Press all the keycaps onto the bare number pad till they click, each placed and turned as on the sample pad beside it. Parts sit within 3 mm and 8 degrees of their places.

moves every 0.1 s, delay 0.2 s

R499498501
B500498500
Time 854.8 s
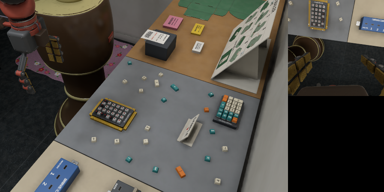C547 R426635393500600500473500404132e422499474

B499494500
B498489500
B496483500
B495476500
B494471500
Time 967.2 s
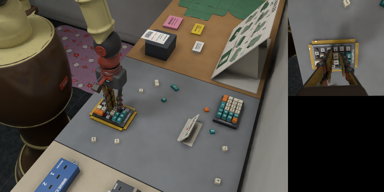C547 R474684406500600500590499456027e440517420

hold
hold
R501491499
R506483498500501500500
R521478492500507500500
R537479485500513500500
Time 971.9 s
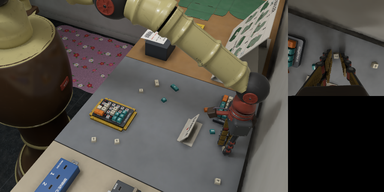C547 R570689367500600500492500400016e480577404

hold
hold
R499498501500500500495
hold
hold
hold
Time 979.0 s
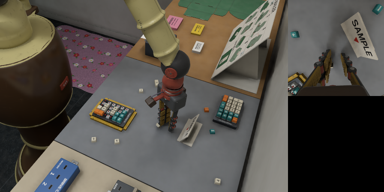C547 R523689390500600500557500418027e462538414

R504496504
R504490503
R502484502
R500484500
R497488500
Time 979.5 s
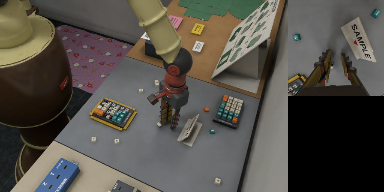C547 R525686392500600500557500418027e461536415

R487492502
R480494504
R484496503
hold
R499499500
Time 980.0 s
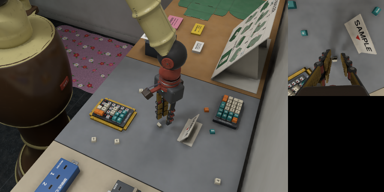C547 R519682393501600500557500418027e458531416

hold
R500499499500499500500
R504500495500497500500
R508503491500495500500
R507505493500496500500
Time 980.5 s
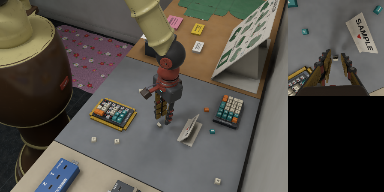C547 R519683392500600500558500418027e458531416

R502506497
R499504500
R499502501
R500500502
R502500502
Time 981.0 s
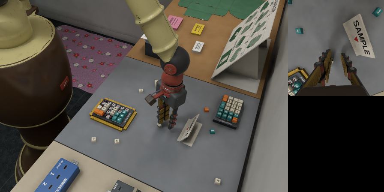C547 R522686390500600500561500421027e460535414

R503500503
R503500504
R504500504
R504500504
R503501503
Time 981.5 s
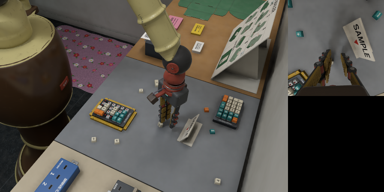C547 R524686392500600500561500421027e461536415

R503501503
R504498504
R504494504
R503489502
R498488501
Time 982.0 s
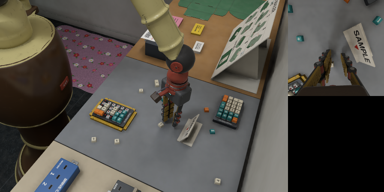C547 R527686394500600500561500421027e463536417

R487490501
R478494502
R483496501
R493498500
hold
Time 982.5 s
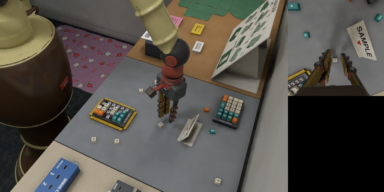C547 R521682395500600500561500421027e459532417

hold
hold
hold
R498497500
hold
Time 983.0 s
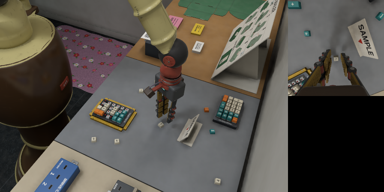C547 R521683395500600500561500421027e459531417

hold
hold
R499497500500499500500
R499496500500497500500
R499494499500487500500
R498493499500476500500
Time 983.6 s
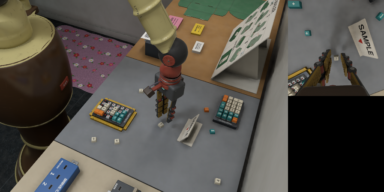C547 R521682395500600500562500422027e459531417

R497493498500468499500
R496494497500464499500
R494495496500463500500
R493497496500463500500
R493500496500462500500
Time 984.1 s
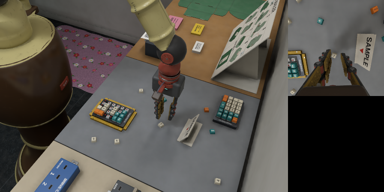C547 R519679393500600500595500470027e457529417

R494501495500462500500
R495502496500462500500
R496504498500463500500
R497504499500467500500
R499503500500473500500
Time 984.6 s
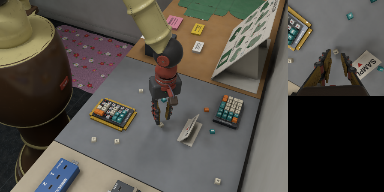C547 R517681391500600500592500540027e456529416

R499501500500484500500
R499500500
hold
hold
R499504500
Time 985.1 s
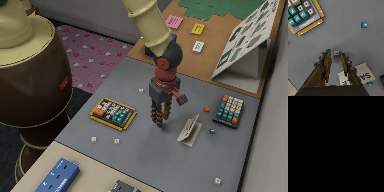C547 R517682391500600500578500562027e457530415

R499510501
R499512501
R500510500
R499507500
R499504500
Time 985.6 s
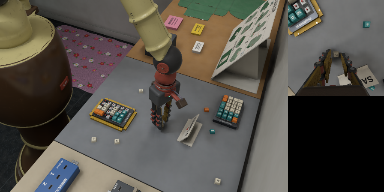C547 R517688392500600500578500562027e459534415

hold
hold
R499498500500499500482
hold
hold
hold
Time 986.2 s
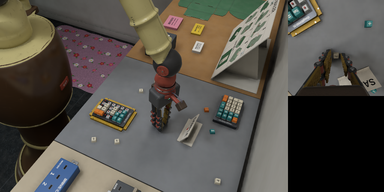C547 R517689392500600500578500563027e459535414

hold
hold
hold
hold
hold
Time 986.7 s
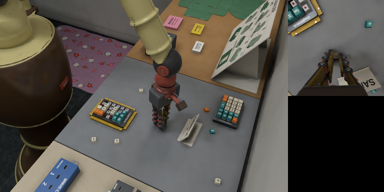C547 R517689392500600500578500563014e459535414

hold
R498491500500501500500
R495482502500504500500
R483473507500514499500
R468471514500526500500
R455476520500535500500
R447485524501540501500
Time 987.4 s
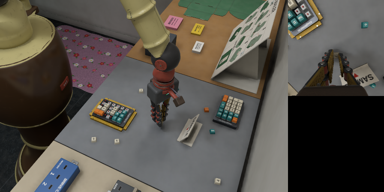C547 R512681394501600500586500550014e452525418

R443494525501542501500
R444500524500541501500
R452504521500537501500
R463506517501531501500
R479509509501518501500
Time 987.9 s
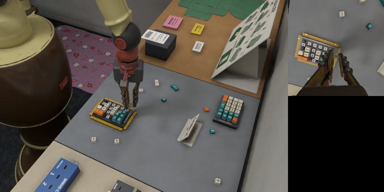C547 R484677407501600499598499478014e438514424

R492509503
R499505500500501501500
hold
hold
R498498500
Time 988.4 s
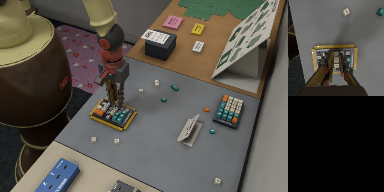C547 R477681410500600500590500456014e439515424

R498499500
R499502499
R499504499
R498504500
R498503500500499499500
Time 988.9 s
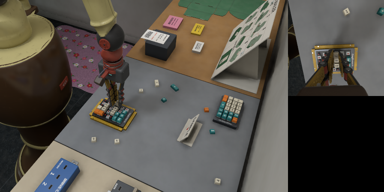C547 R476682410500600500590500456014e440516424

R499503500
R499504500
R498505500
R498506500
R498507500
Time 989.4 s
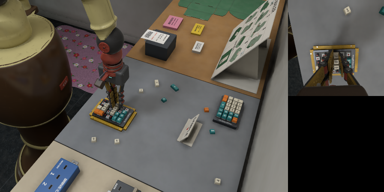C547 R476684410501600500590499457014e441517423

R498507501
hold
R498506501500500500513
R498503500
R498499500
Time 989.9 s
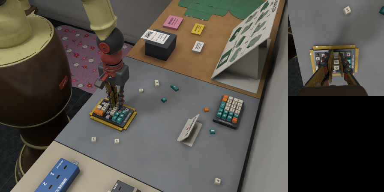C547 R476684410501600500590499457014e441518423

R499498500
hold
hold
hold
R498498500
